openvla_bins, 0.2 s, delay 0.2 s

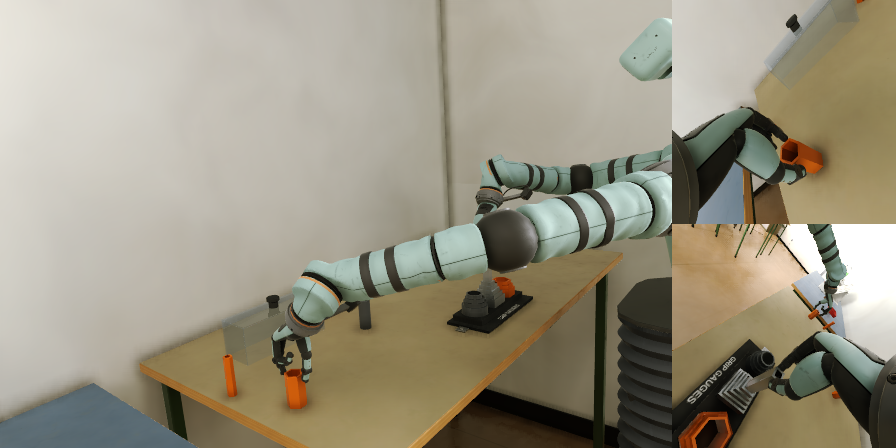R 362 65 1274, 11 97 20, -67 22 -71, 4, tips 12 28 104, 13 52 105, 6 38 52. L -76 265 944, 9 97 21, 78 6 -62, 26, tips 13 -13 104, 13 -66 105, 5 -37 63. Base. Camera 507, -8 -98 -20

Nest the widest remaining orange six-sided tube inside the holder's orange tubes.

129 143 131 128 129 129 0 128 128 128 128 128 128 128 128 128 128 128 128 128 128 128 48 128 126 128 128 130 128 128 128 128 128 128 128
